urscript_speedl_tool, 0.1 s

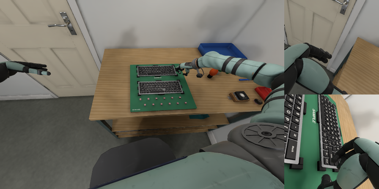R 285 494 497, 3 99 15, -83 -5 55, 17, tips 14 17 90, 14 57 92, 5 36 62. L -338 258 261, 68 57 46, 70 -33 -63, 81, tips 13 10 103, 18 -89 104, 3 -89 105. Camera 1360, 3 84 54, 100 -3 0

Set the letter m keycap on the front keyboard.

speedl(in_tool([-0.114, 0.027, 0.081, 0.25, 0.38, 0.93]), a=5) # right
rq_move(208) # right
set_thumb([0.000, 0.025, -0.002]) # right
set_index([0.000, 0.000, 0.000]) # right
set_middle([0.000, 0.000, 0.000]) # right
speedl(in_tool([0.002, -0.002, 0.002, 0.00, 0.00, 0.00]), a=5) # left
rq_move(0) # left
set_thumb([0.000, 0.000, 0.000]) # left
set_index([0.000, 0.000, 0.000]) # left
set_middle([0.000, 0.000, 0.000]) # left
